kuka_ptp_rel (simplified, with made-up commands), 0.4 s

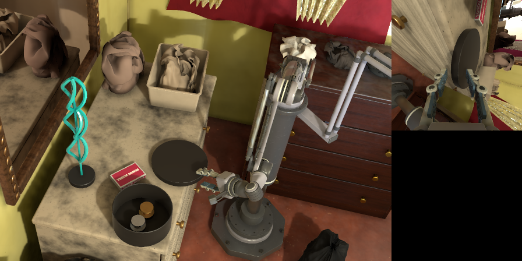R joints -35 67 162 -56 111 14, 427 76 27, 16 -84 -52, 9 -51 85, 43. Camera 1225 914 1466, -46 -52 -72, -81 58 9

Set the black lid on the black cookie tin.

PTP_REL {A1 0.08, A2 5.74, A3 2.04, A4 -7.34, A5 1.47, A6 -2.92}
